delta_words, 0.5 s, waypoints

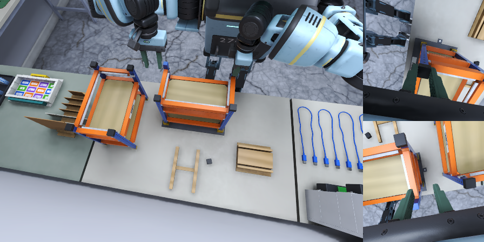R -130 505 411, -4 98 -20, -99 -2 12, 39. L 184 545 406, 0 100 0, -16 0 -99, 23. Base. Camera 834, -4 94 34, 100 5 0

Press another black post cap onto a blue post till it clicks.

R right 1 up 1 near 1 L right 1 up 1 tipaway 0 open 11 B500501500
